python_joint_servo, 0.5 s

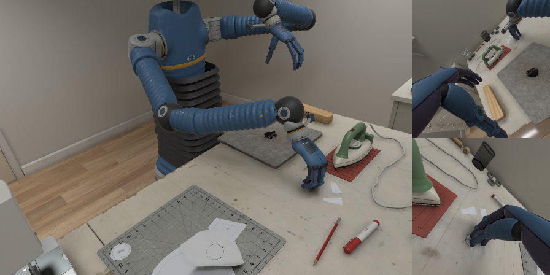R joints 77 24 -42 56 34 -77 29, 1051 -325 15, -6 1 -100, 98 -21 -6, 0, tips 15 29 144, 23 41 143, 6 43 143, -10 42 138. L joints 103 30 -73 112 62 -99 75, 706 7 244, 0 0 -100, -100 0 0, 116, tips 15 27 139, 23 -111 142, 6 -111 142, -10 -112 137. Torso joints 219. Camera 1404 -1000 628, -67 54 -51, 67 73 -10
right.servo_j([1.344, 0.413, -0.742, 0.976, 0.589, -1.339, 0.508])
right.gripper.move(0.000)
right.move_thumb(0.015, 0.029, 0.144)
right.move_index(0.023, 0.041, 0.143)
right.move_middle(0.006, 0.043, 0.143)
right.move_ring(-0.010, 0.042, 0.138)
left.servo_j([1.791, 0.519, -1.281, 1.948, 1.081, -1.724, 1.314])
left.gripper.move(0.116)
left.move_thumb(0.015, 0.027, 0.139)
left.move_index(0.023, -0.111, 0.142)
left.move_middle(0.006, -0.111, 0.142)
left.move_ring(-0.010, -0.112, 0.137)
torso.move(0.219)

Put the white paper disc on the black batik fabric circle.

right.servo_j([1.378, 0.412, -0.730, 0.985, 0.594, -1.385, 0.499])
right.move_thumb(0.016, 0.041, 0.144)
right.move_index(0.021, 0.036, 0.140)
right.move_middle(0.005, 0.038, 0.141)
left.servo_j([1.792, 0.519, -1.280, 1.949, 1.081, -1.725, 1.315])
